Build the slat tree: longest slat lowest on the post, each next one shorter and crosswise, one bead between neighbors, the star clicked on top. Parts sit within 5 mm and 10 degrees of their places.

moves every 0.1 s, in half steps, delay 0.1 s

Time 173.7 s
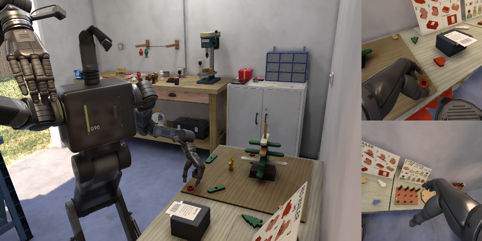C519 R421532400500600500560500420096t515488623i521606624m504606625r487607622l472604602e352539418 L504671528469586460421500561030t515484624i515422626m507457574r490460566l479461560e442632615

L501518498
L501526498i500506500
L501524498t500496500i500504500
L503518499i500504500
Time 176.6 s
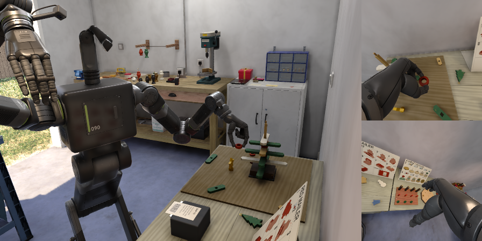C519 R422532400500600500560500420096t515488623i521606624m504606625r487607622l472604602e352539418 L560624530495591459401499511016t516475624i515434625m507456566r490459559l479459554e495636593

L580434549496512499500
L581438553496516499500t500495499i501506499r499499500
L580442559494518500500t500494499i501507498m500500499r499499499l500500499
L575452562494518500500t500492499i501508498m500500498r499499498
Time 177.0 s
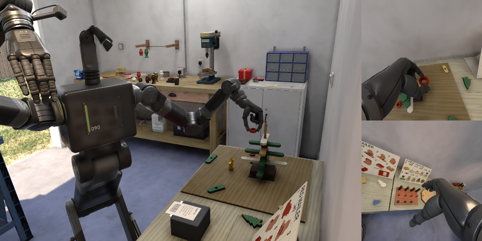C519 R422532400500600500560500420096t515488623i521606624m504606625r487607622l472604602e352539418 L577611540491590456402500520016t515475624i515434625m507456566r490459559l479459554e508625595

L573462563496518500500t500491498i501509497m500500497r500499498l500499498
L565474562496518500500t501489497i502510497r500499498
L551490557496516500500t501488497i502511497
L534506547496514500500r500499499l500500499
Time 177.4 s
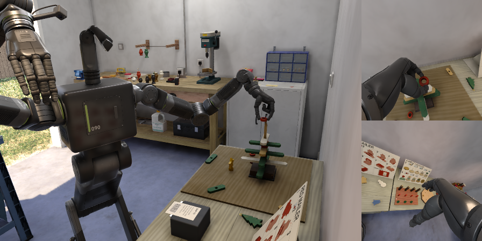C519 R422532400500600500560500420096t515488623i521606624m504606625r487607622l472604602e352539418 L591605553484587454406500534015t515475624i515435625m507455564r490458557l478458552e517612596

L519512530497510501500
L508506514
hold
Lt501493499i501507499m500499499
